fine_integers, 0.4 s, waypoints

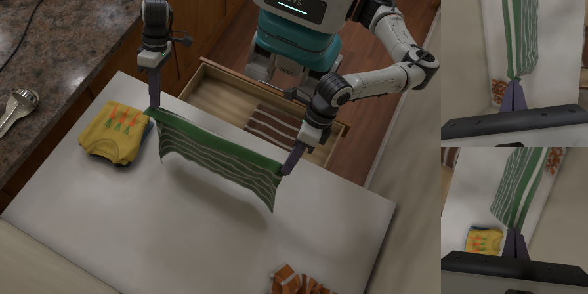R 656 -192 1156, 46 14 -88, 85 22 48, 2. L 652 223 1154, 45 -8 -89, -89 -10 -45, 2. Base. Camera 1093 274 2121, -38 -22 -90, -49 87 0
65557,-19164,115640,17101,22142,5804,163,65211,22254,115375,-20765,19186,-5866,213,0,0,0

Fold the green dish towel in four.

65557,-19217,115624,17118,22113,5773,0,65217,22353,115370,-20757,19174,-5843,0,-16,0,0
